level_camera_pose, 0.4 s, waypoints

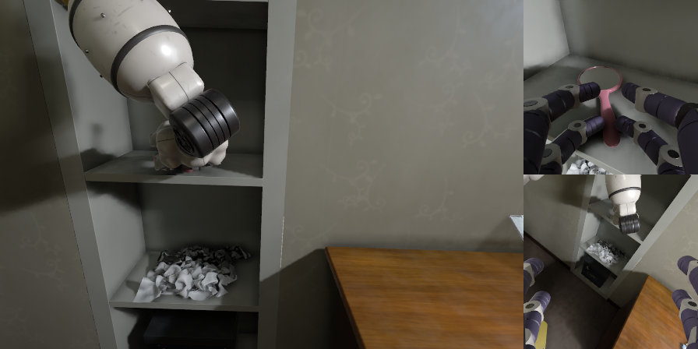R 8 -61 13, -30 49 82, 79 -35 50, 202, tips 29 -117 235, 29 116 235, -29 116 235, -29 -116 235. L -210 178 712, -36 36 86, 92 -1 39, 31, tips 29 28 235, 29 -29 234, -29 -23 235, -29 20 234. Camera 1165, 1 31 95, 100 -3 0
R502485253470549582579465550202t500500500i500500500m500500500r500500500 L447544428464536586592499539031t500500500i500500500m500500500r500500500

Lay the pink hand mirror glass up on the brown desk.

R502485253471549582579465550202 L446545413471537588595500532031t500501500m500505499r500496498
